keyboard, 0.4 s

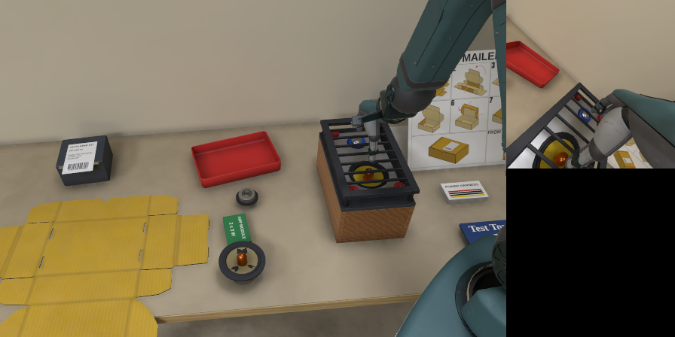R 231 647 753, -1 100 0, -9 0 100, 61, tips 15 -4 124, 15 99 125, 6 44 74. Base. Camera 839, -2 69 72, 100 3 0

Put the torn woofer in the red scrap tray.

> a68 r4 s25 q8 x28 thumb 0 12 0 index 0 -13 0
